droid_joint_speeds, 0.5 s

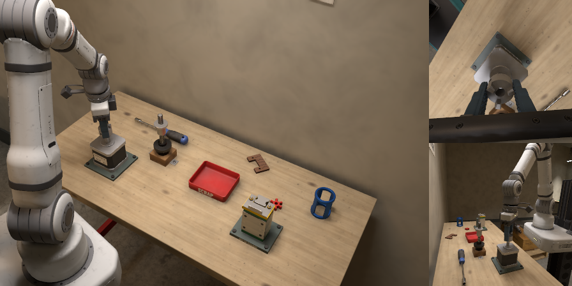R joints -37 19 122 0 40 72, 399 255 144, -1 -1 -100, 57 82 -1, 38. Torso joints 514. Base. Camera -126 -651 1012, 55 48 -68, 67 -74 2

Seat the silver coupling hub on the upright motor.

[0.00, 0.09, 0.02, 0.00, -0.12, 0.00, 1.00, 0.000, 0.000, 0.000, 0.000]
